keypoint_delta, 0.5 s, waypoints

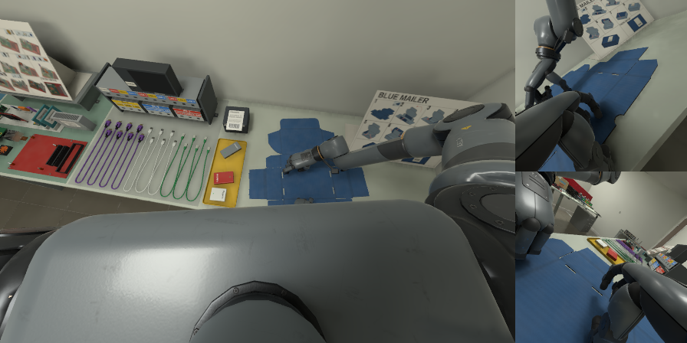R 163 744 292, -19 98 -4, -97 -20 -11, 29, tips 17 15 108, 27 77 109, 6 44 75, -13 40 67. L 200 767 108, 15 99 1, -39 7 -92, 29, tips 17 -15 108, 27 -77 109, 6 -44 75, -13 -40 67. Base. Head -3 69. Camera 1568, 0 93 36, 100 0 0

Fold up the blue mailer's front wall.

R497512501504501500496499497t500499500i500500499m500500500r500500500 L500502500501501504498501496t500500499i501500500m500500500r500500499 B500500500
